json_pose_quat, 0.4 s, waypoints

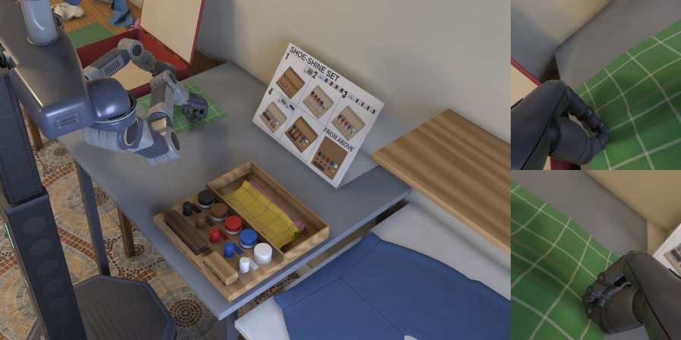R 526 190 14, 2 5 -100, 100 0 2, 0, tips 15 39 123, 23 46 124, 6 46 123, -10 40 65, -21 39 58. L 534 378 15, 3 -6 -100, -100 -3 -3, 0, tips 15 -37 123, 23 -44 123, 7 -50 125, -10 -40 63, -21 -39 57. Base. Camera -294 -1252 1290, 45 59 -67, 82 -58 4
{"right": {"position": [0.526, 0.190, 0.014], "rotation": [0.012, -0.706, -0.707, -0.024], "gripper": 0.000, "thumb": [0.015, 0.039, 0.123], "index": [0.023, 0.046, 0.124], "middle": [0.006, 0.046, 0.123], "ring": [-0.010, 0.040, 0.065], "little": [-0.021, 0.039, 0.058]}, "left": {"position": [0.534, 0.378, 0.015], "rotation": [0.011, 0.715, -0.698, 0.032], "gripper": 0.000, "thumb": [0.015, -0.037, 0.123], "index": [0.023, -0.044, 0.123], "middle": [0.007, -0.050, 0.125], "ring": [-0.010, -0.040, 0.063], "little": [-0.021, -0.039, 0.057]}, "base": [0.000, 0.000, 0.000]}

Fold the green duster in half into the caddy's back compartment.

{"right": {"position": [0.524, 0.189, 0.010], "rotation": [0.012, -0.707, -0.707, -0.023], "thumb": [0.017, 0.056, 0.116], "index": [0.020, 0.038, 0.121], "middle": [0.005, 0.040, 0.120], "ring": [-0.010, 0.040, 0.061], "little": [-0.020, 0.039, 0.054]}, "left": {"position": [0.532, 0.377, 0.011], "rotation": [0.014, 0.715, -0.698, 0.031], "thumb": [0.017, -0.055, 0.116], "index": [0.020, -0.037, 0.120], "middle": [0.005, -0.039, 0.119], "ring": [-0.010, -0.040, 0.060], "little": [-0.021, -0.039, 0.054]}}
